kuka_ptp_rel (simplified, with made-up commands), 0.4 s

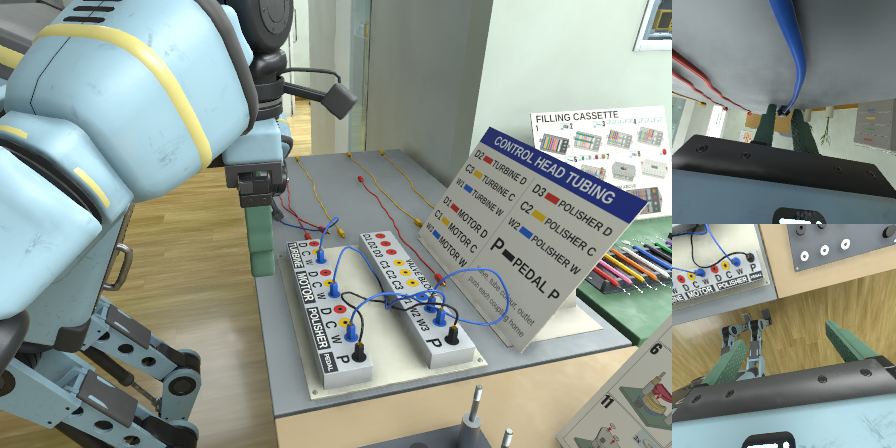R joints 159 85 -96 130 -61 115 -128, 299 -382 311, 0 0 -100, 0 -100 0, 110. L joints 124 35 -142 122 81 -101 14, 317 374 15, -20 80 -57, -97 -24 0, 22. Torso joints 407. Base. Camera 287 -776 525, 21 86 -47, 97 -23 1

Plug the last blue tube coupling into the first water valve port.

L: PTP_REL {A1 0.88, A2 0.32, A3 0.19, A4 0.71, A5 0.50, A6 -0.47, A7 -0.13}
L: GRIP(0.4)
